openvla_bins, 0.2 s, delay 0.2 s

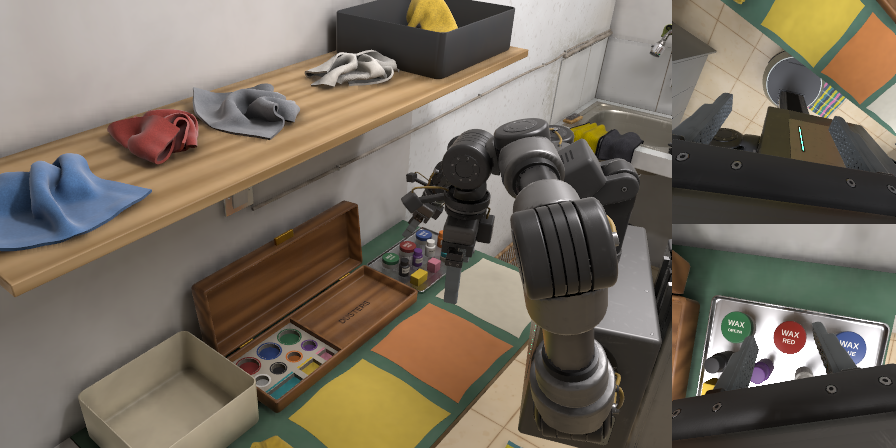R 217 10 1854, -45 68 58, 32 -49 81, 62. L 199 83 1034, 0 85 52, 32 -49 81, 110. Base. Camera 1060, 0 -86 -52

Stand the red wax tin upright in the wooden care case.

128 140 135 128 128 128 144 128 128 128 128 128 128 255 128 128 128
